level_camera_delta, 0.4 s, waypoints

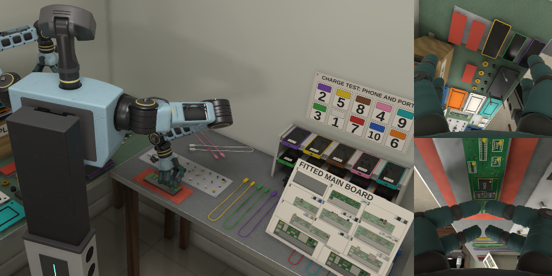R -51 1103 1369, 31 92 -22, 58 0 82, 4, tips 19 -10 109, 19 10 109, -19 10 109, -19 -10 109. L -596 805 1637, 0 100 0, 97 0 -25, 112, tips 19 66 131, 19 -66 131, -19 -66 131, -19 66 131. Base. Camera 1982, 4 53 84, 100 -7 0

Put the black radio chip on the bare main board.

R630495585513505518499t500500500i500500500m500500500r500500500 L500500500 B500500500
